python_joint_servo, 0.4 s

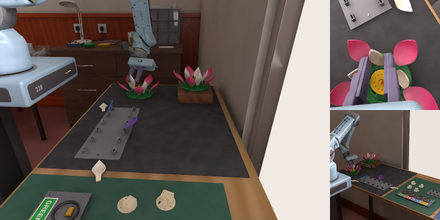R joints -14 63 31 106 -80 92 -20, 421 157 75, -20 -70 -68, -96 28 0, 21. Torso joints 569. Camera 609 -618 324, -6 90 -44, 100 7 0
arm.servo_j([-0.244, 1.095, 0.544, 1.841, -1.388, 1.612, -0.348])
arm.gripper.move(0.021)
torso.move(0.569)

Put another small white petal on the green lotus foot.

arm.servo_j([-0.258, 1.131, 0.530, 1.811, -1.388, 1.604, -0.314])
arm.gripper.move(0.013)
